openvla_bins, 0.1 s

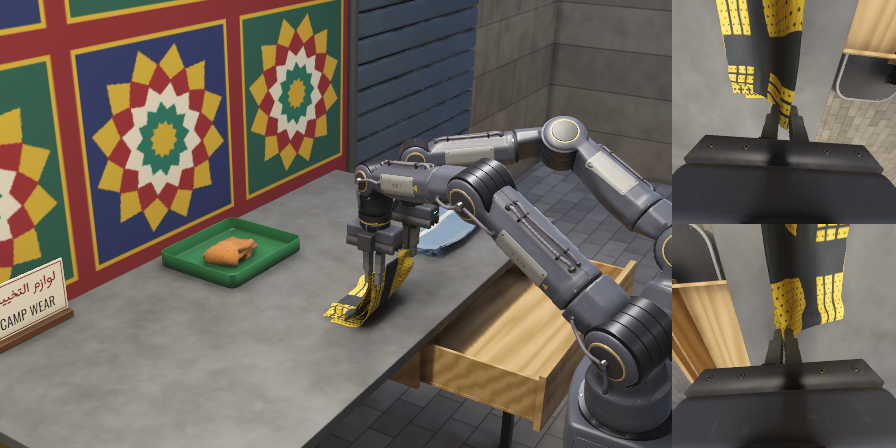R 168 60 1895, -1 92 39, -84 -22 49, 4. L 80 113 1769, -1 92 39, 84 22 -50, 13. Base. Camera 1714, 1 -92 -39

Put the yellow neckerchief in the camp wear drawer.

137 112 124 128 128 128 0 137 112 124 128 128 128 17 128 128 128
